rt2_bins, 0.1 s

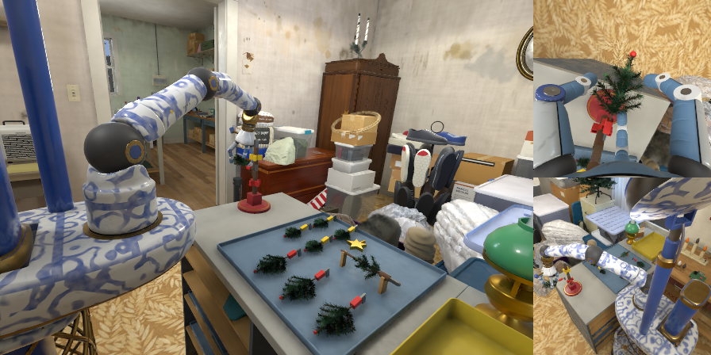R 588 379 176, -4 24 -97, 98 -20 -8, 75, tips 0 -48 147, 38 21 146, -40 23 146. Base. Camera 1 -619 456, 56 77 -29, 81 -58 5

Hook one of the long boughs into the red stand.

0 128 128 128 128 128 128 147 128 128 128 128 128 128 128 128 128 128 128 128
